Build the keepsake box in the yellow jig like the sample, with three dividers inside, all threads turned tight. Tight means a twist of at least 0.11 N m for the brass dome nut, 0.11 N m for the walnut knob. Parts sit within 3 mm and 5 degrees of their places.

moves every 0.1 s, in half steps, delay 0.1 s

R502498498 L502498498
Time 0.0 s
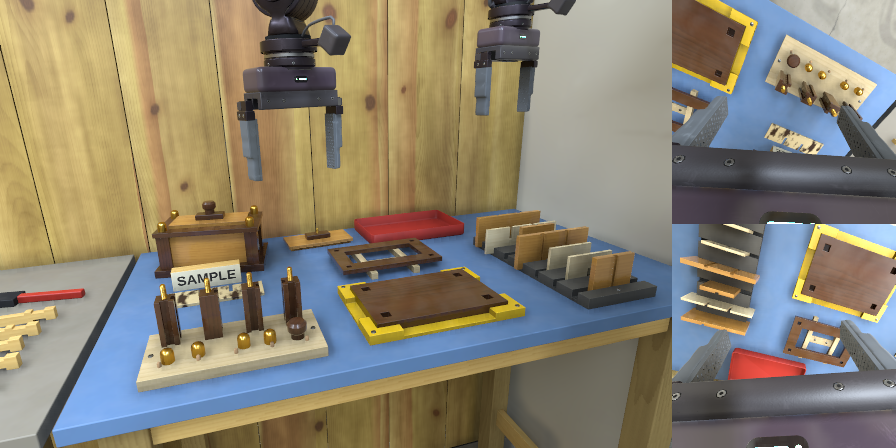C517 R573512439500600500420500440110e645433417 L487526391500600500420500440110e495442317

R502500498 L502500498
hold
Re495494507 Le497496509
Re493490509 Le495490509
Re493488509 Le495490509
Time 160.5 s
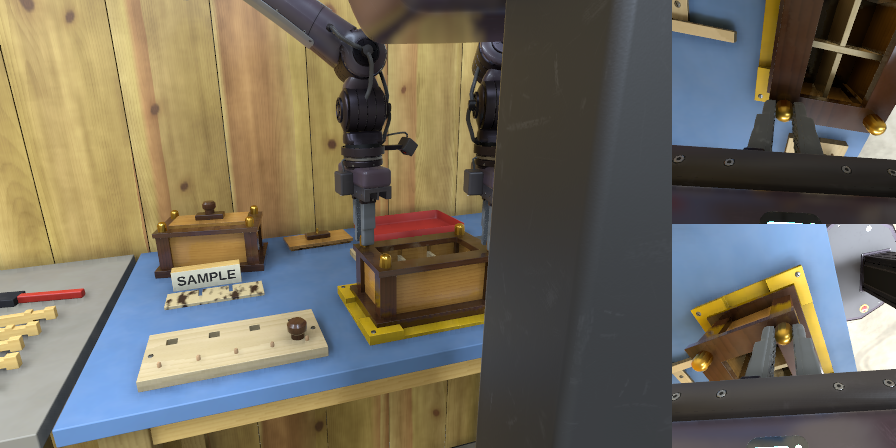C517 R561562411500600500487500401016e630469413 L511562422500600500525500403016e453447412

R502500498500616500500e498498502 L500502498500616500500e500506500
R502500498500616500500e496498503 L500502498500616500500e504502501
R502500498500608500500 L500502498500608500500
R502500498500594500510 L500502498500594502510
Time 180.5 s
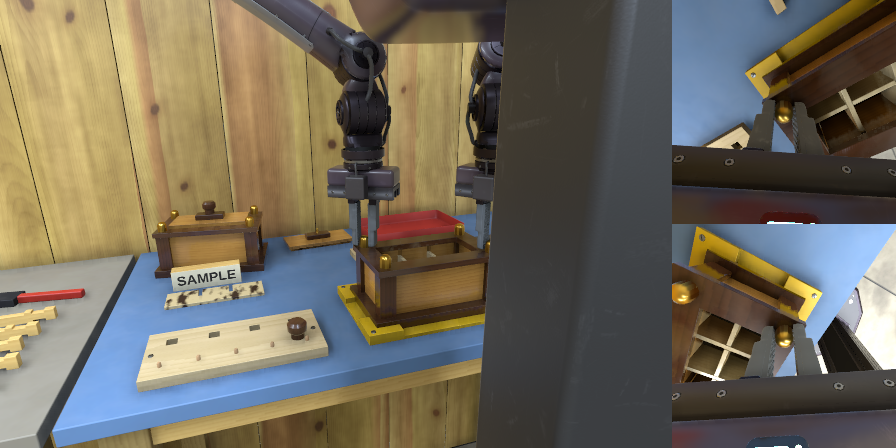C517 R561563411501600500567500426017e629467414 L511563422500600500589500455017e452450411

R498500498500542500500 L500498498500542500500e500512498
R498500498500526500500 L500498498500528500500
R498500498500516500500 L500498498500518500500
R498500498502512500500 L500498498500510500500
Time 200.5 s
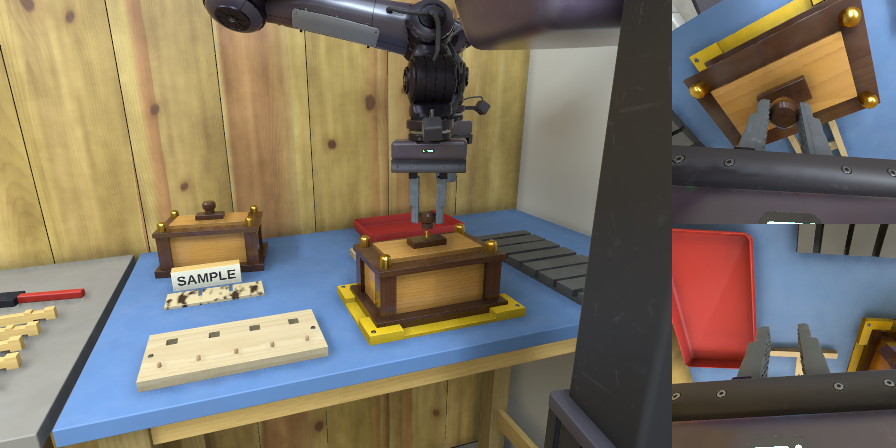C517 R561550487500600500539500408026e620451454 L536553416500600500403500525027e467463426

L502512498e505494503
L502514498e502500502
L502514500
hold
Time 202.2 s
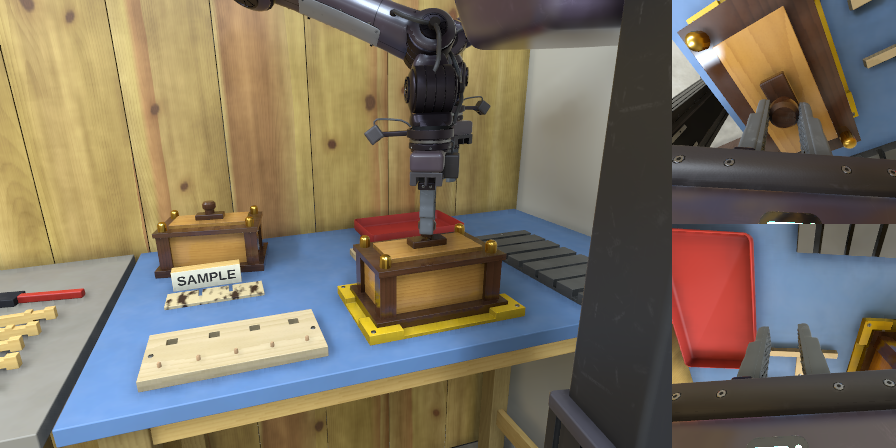C517 R561550487500600500539500408026e620451454 L536556416500600500538500592027e473454432

L501504496500618500500e516474512
L501504496500618500500e510482509
L501504496500618500500e498500500
L501504496500618500500
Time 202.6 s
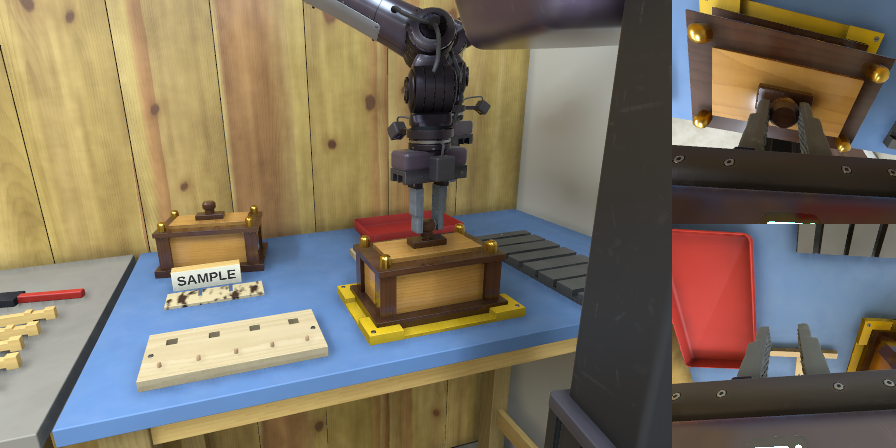C517 R561550487500600500539500408026e620451454 L536556416500600500596500527027e476449434

L499504496500620500500e493504497
L499504496500618500500
L499504496500618500500e495506495
L499504496500618500500e497504496
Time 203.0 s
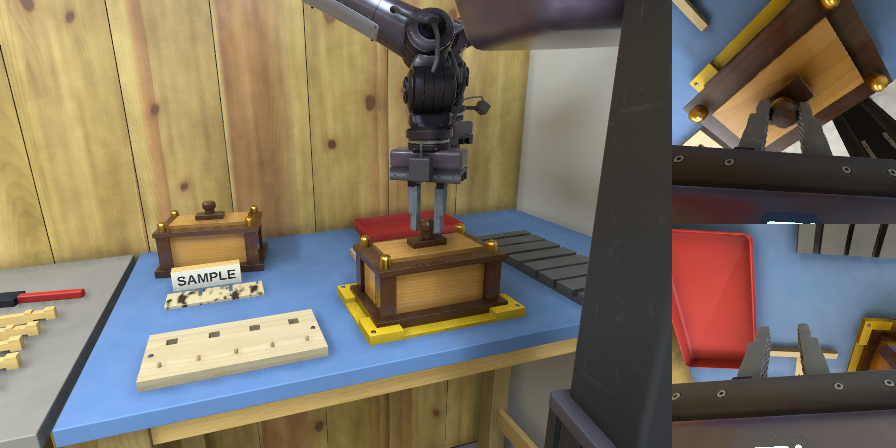C517 R561550487500600500539500408026e620451454 L536556416500600500581500442027e475448434

L500504498500618500500e498502500
Re494498499 L500504498500618502500e500508498
L500504498500618502500
L500504498500618500500e497502496
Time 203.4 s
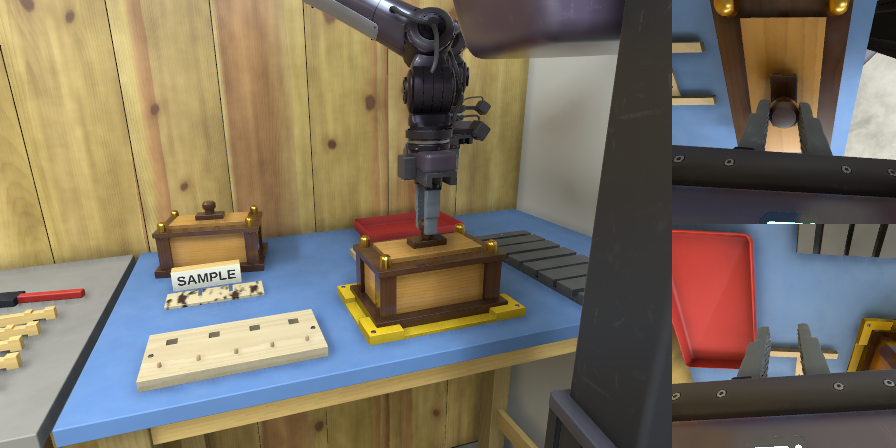C517 R561550487500600500539500408026e621452454 L536556416500600500505500400027e475449433

L502504498500618500500
L502504498500616502500
L502504498500614500500
L502504498500604500510
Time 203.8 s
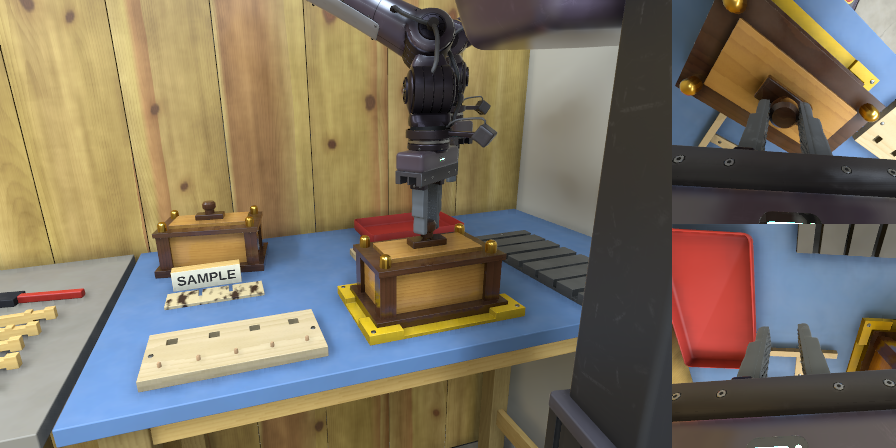C517 R561550487500600500539500408026e620451454 L536556416500600500425500434027e476447434

L502504498500570502509
L502504498500532500500
L502504498500512500500
hold
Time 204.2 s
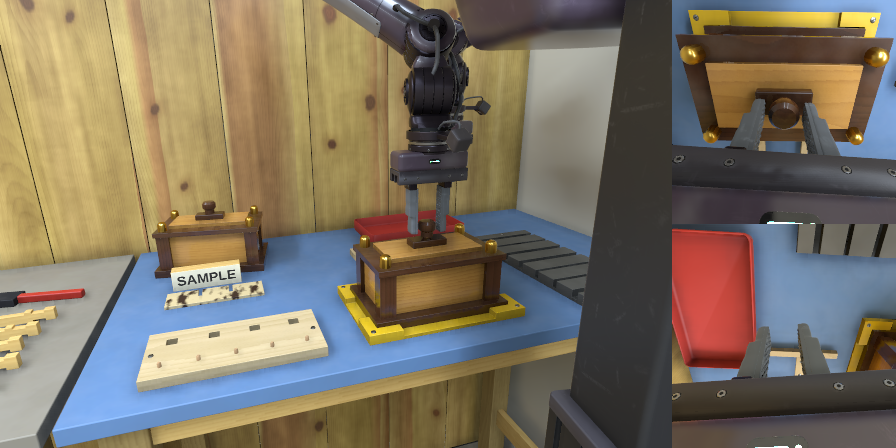C517 R561550487500600500539500408026e620451454 L536557416500600500402500482037e479444436

hold
hold
hold
hold
L502496498500450500500
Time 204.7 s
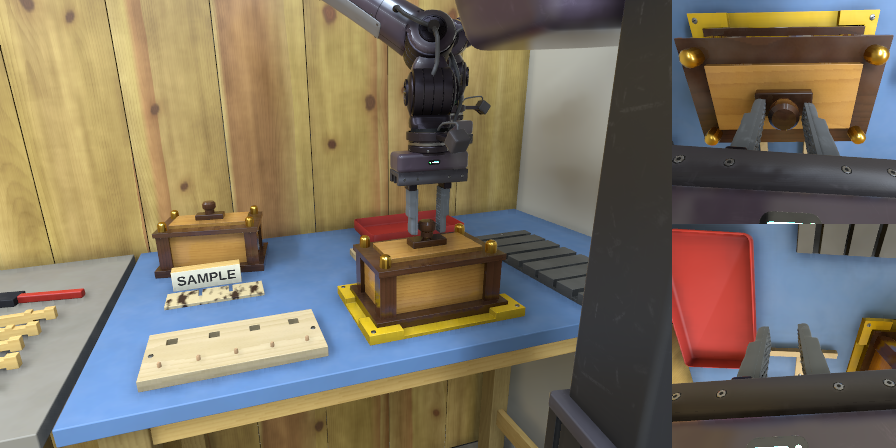C517 R561550487500600500539500408026e620451454 L536557416500600500401500484036e479444436

L501494496500400500500
L501496496500384500500
L502500498500384500500
L502500498502384500500
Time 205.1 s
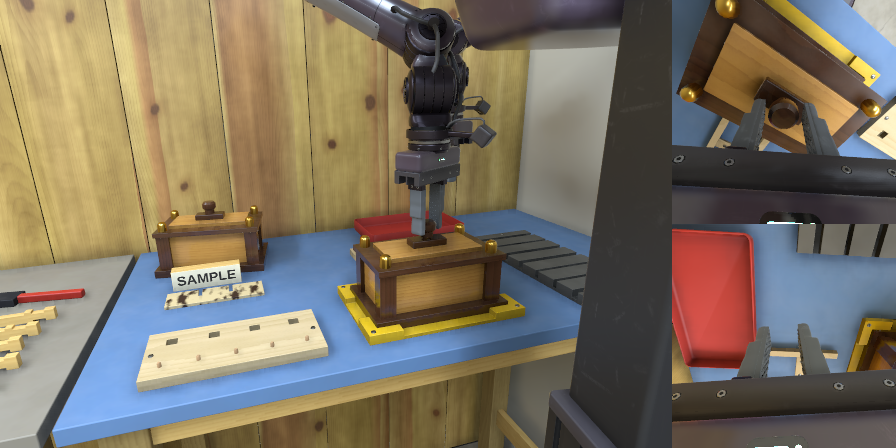C517 R561550487500600500539500408026e620451454 L536556416500600500436500423036e476448434

L502500498502384500500
L502500498500382500500e488518490
L502498498500382500500
L502498498500384500500
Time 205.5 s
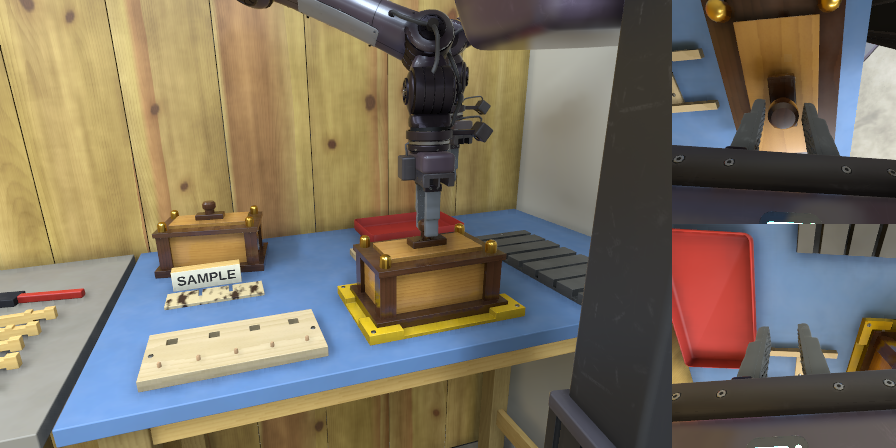C517 R561550487500600500539500408026e620451454 L536556416500600500520500402036e472454431

L502500498500384500500
L502500500500384500500
L502498498500382500500e494514491
L502498498500382502500
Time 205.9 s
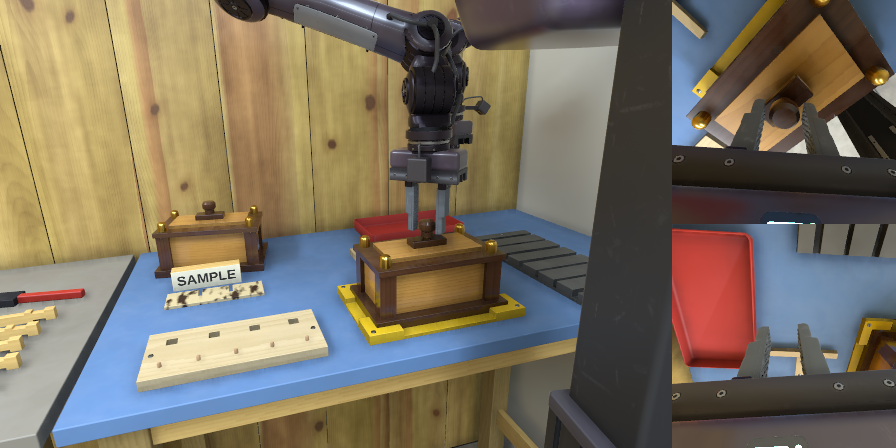C517 R561550487500600500539500408026e620451454 L536556416500600500589500455036e469459428

L504500497500384502500
L504500497500384500500
L502498498500384500500e492514489
L502498498502384500500e500494502
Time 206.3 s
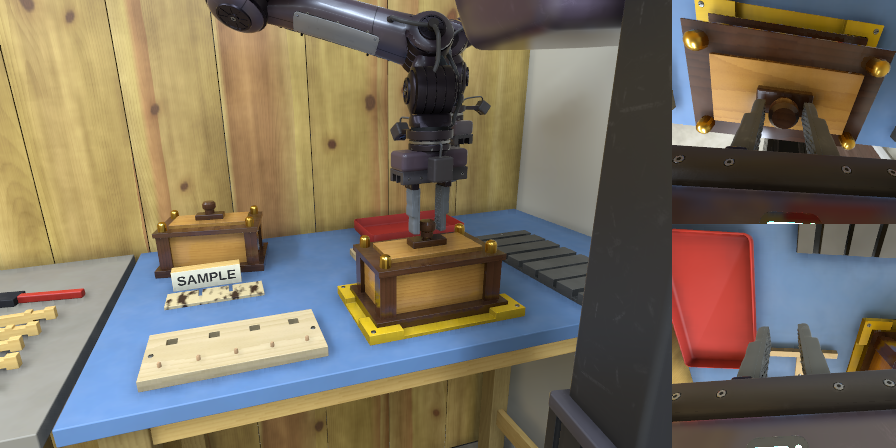C517 R561550487500600500539500408026e620451454 L536556416500600500591500542036e468463426

L502500498500384500500
L502500498500384500500e497504496
L502500498500382500500e505490505
L502498498500382500500
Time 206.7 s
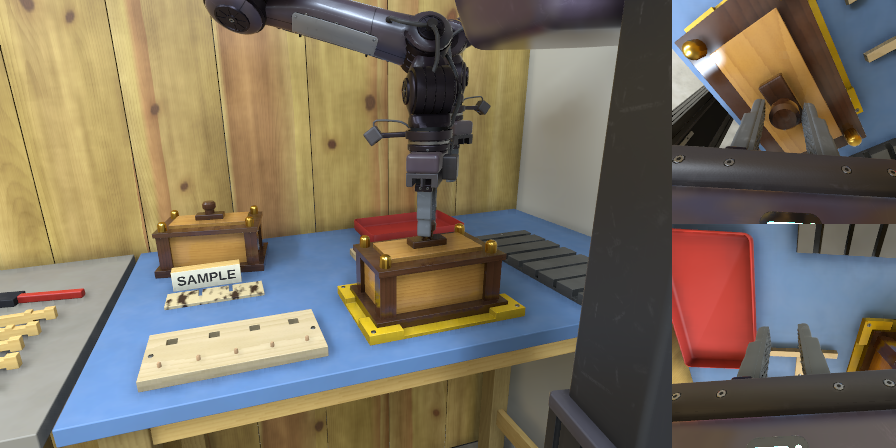C517 R561550487500600500539500408026e620451454 L536556416500600500524500597036e468463426

L504498497500384500500e497510494
L502498498500384500500e503492504
L502500498500384500500
L502500498500384500500e497508494
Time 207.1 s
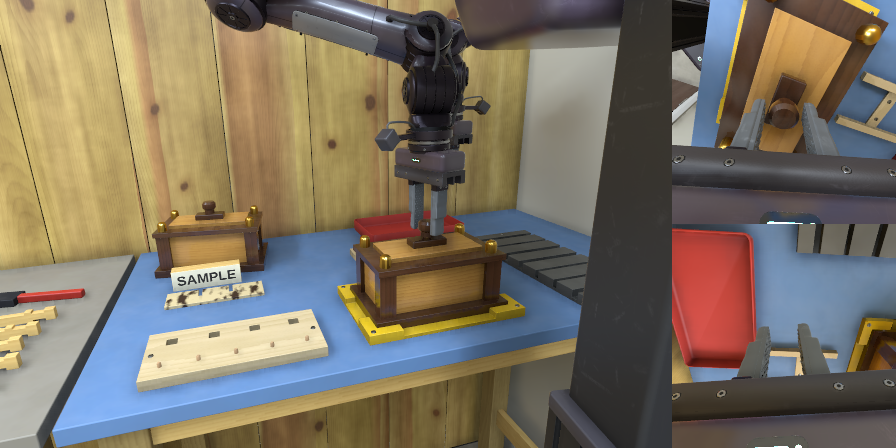C517 R561550487500600500539500408026e620451454 L536556416500600501439500579036e468463426

L502498498500390500483
L502498498500426500500
L502500498500466500500
hold
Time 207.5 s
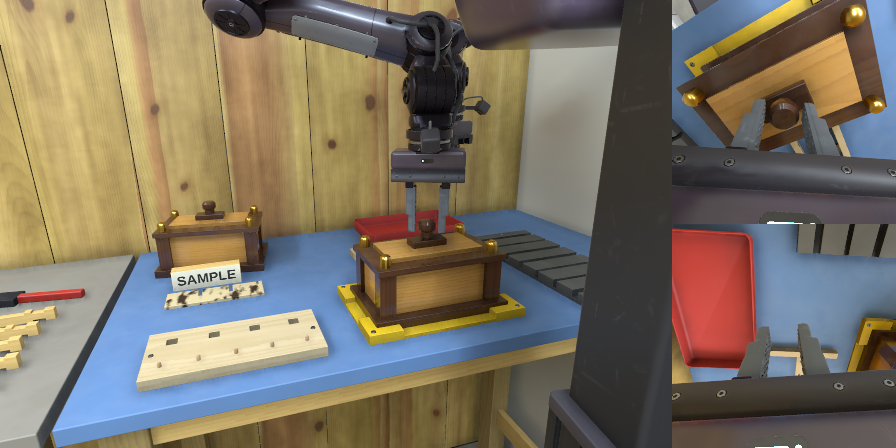C517 R561550487500600500539500408026e620451454 L536556416500600500403500525036e467465425

L502498498500498500500
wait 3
L502498498500500500490
hold
hold
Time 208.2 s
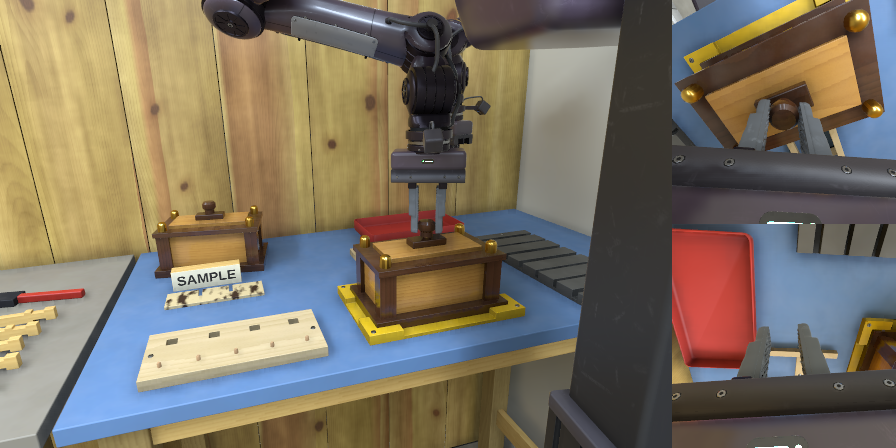C517 R561550487500600500539500408026e620451454 L536556416500600500402500522027e467465425

L504498499500550500500
L504500497500600500500e508480513
L502500498500614502500
L502500498500616500500
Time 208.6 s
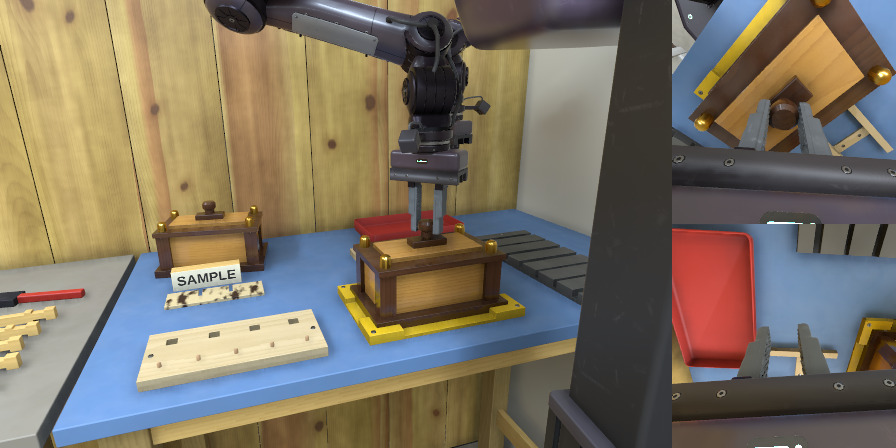C517 R561550487500600500539500408026e620451454 L536556416500600500424500565027e468463426

L502500498500618500500e506480509
L502500498500618500500
L501500496500616500500
L501500496500616500500e510480511
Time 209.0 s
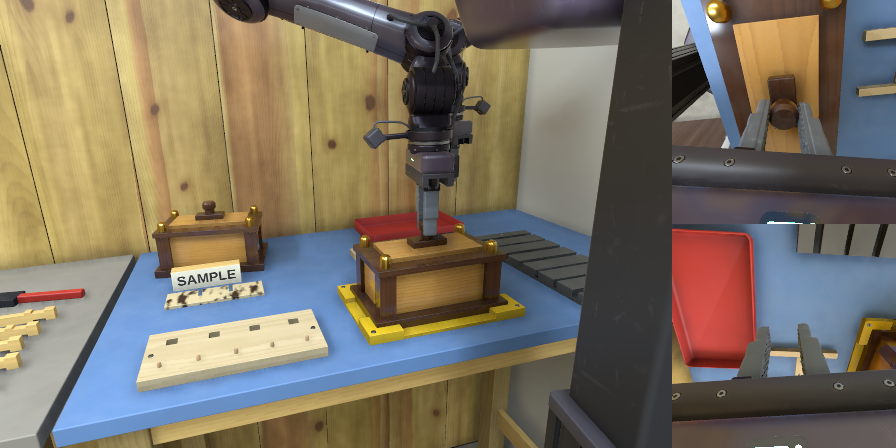C517 R561550487500600500539500408026e620451454 L536557416500600500504500600027e469459428

L504500497500618500500
L504500497500618500500e516476513
L501500496500616500500
L501500496500616500500
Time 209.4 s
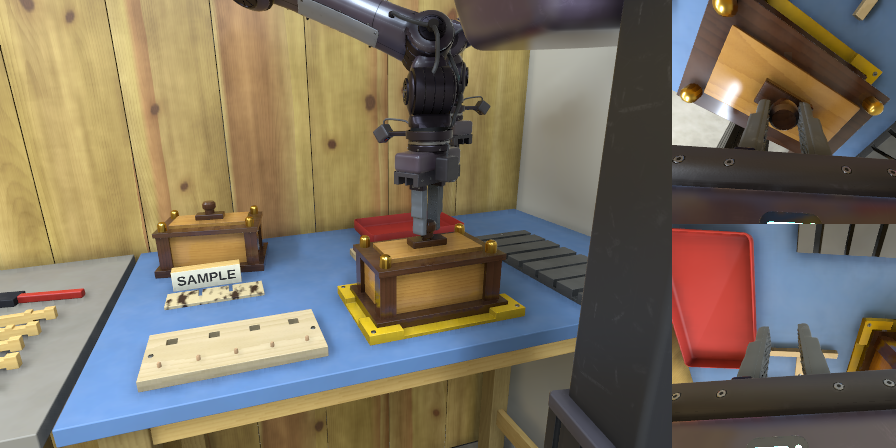C517 R561550487500600500539500408026e620451454 L536557416500600500581500559027e472454431

L501500496500618500500e512476510
L501500496500616500500
L501500496500616500500e507490503
L501500496500616500500e498498500
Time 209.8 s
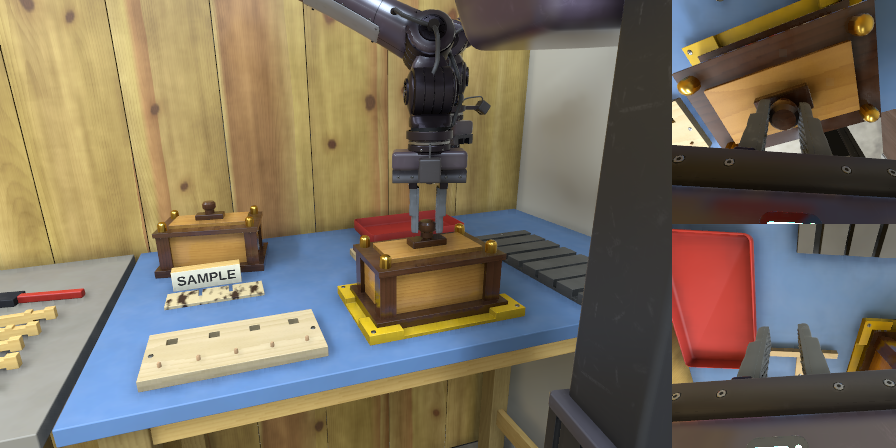C517 R561550487500600500539500408026e620451454 L536557416500600500597500474027e475449434

L501500496500616500500e500498500
L501500496500618500500e496502499
L501500496500618500500
L499500496500616500500e493504495
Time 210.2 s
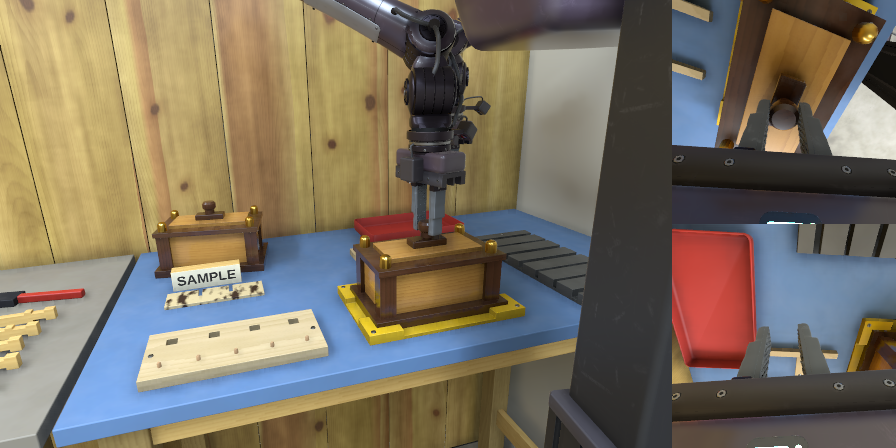C517 R561550487500600500539500408026e620451454 L536557416500600500540500408027e476449434

L500500498500616500500
L502500498500616500500e498498500
L502500498500618500500e498498500
L502500498500618500500
